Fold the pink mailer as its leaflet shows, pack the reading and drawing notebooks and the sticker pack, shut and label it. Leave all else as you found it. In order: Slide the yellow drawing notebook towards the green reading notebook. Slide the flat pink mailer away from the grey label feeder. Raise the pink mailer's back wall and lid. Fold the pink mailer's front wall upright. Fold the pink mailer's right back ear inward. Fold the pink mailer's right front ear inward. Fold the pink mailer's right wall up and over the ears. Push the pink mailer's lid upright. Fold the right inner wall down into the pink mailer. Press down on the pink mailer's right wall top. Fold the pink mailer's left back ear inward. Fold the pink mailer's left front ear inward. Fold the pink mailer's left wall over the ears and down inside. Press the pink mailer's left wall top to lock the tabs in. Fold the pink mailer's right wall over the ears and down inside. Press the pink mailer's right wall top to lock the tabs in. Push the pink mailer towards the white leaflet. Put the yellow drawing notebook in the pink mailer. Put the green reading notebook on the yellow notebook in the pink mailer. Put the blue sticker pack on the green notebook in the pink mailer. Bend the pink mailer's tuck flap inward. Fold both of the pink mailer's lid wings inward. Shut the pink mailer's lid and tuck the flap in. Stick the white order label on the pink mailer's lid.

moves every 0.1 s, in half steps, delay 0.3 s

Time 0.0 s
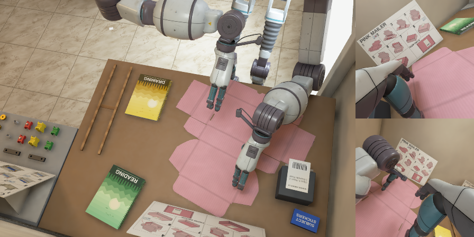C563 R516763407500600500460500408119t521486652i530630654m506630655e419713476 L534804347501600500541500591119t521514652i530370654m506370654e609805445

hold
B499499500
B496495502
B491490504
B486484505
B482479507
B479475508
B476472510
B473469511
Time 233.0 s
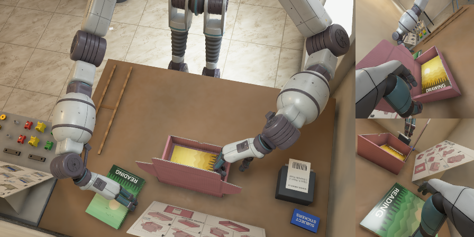C563 R411810324499600494589499454119t522468641i530647642m506647643e392742445 L522783340493597475599509507046t522475653i530409655m506409654e611750444

R500518500t500499500i500500499m500500499
R500512500t500501501
Ri500501500
Ri500497502m500499501
Rt500503501i500496502m500497501
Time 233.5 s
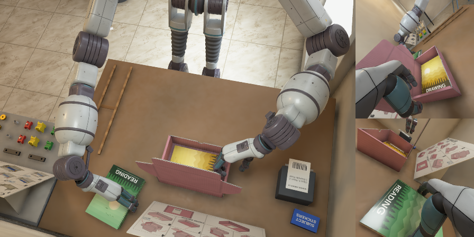C563 R411815324499600495589499454119t522468641i530645643m506646643e394742444 L522783340493597475599509507046t522475653i530409655m506409654e611750444

Rt500505503i500494504m500495503
Rt500506503i500494503m500495503
Rt500507503i500494503m500495503
Rt500508504i500493503m500495503
Rt500509504
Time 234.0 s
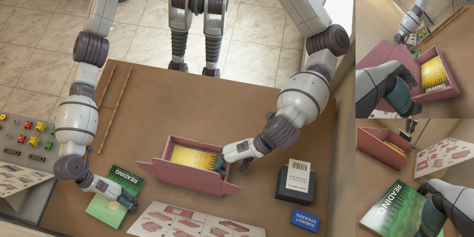C563 R411816323499600494589498454119t522469642i530643645m506646644e394742444 L522783340493597475599509507046t522475653i530409655m506409654e611750444

Rt500510504i500492503m500494502
Rt500511504i499490504m500493502
hold
R499506501501502501500
R493506504501514501500
R485506508501528501500
R483504511501536501500
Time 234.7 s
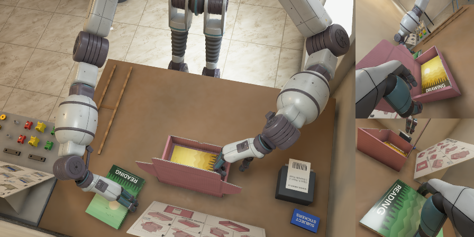C563 R411815324499600494589498454119t522472643i530643645m506644646e394743444 L522783340493597475599509507046t522475653i530409655m506409654e611750444

R483504511501540501500t503509504i499489505m500493503
R485504511501540501500
R487504512501538501500e471528543
R488506514501538501500
R488506514501538501500
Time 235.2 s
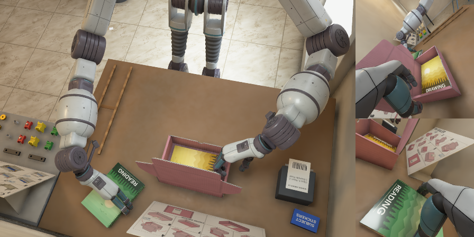C563 R408815326498600495573498432119t521473644i530643646m506644646e388751453 L522783340493597475599509507046t522475653i530409655m506409654e611750444

R488506514501538501500
R489506515501538501500
R491506517501540501500
R489506518503540503500
R492506518504538502500
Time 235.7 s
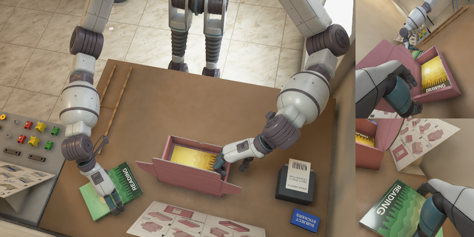C563 R405815329497600495547498412119t521473644i530643646m506644647e382758464 L522783340493597475599509507046t522475653i530409655m506409654e611750444

R492506518503538500500
R493506520501538501500m499494501
R492506521503538503500
R493506520504540502500
R493506520501540501500
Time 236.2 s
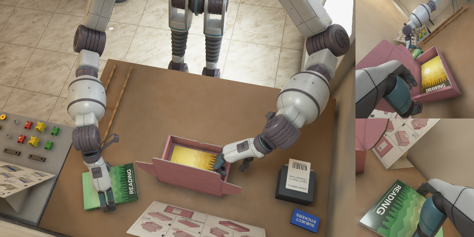C563 R403815334496600497515498401119t522473644i530643646m506644647e382765472 L522783340493597475599509507046t522475653i530409655m506409654e611750444

R493504522501538501500
R493502522501536501500
R499496514503524503500
R502486509504510507500
R505480514505502514500
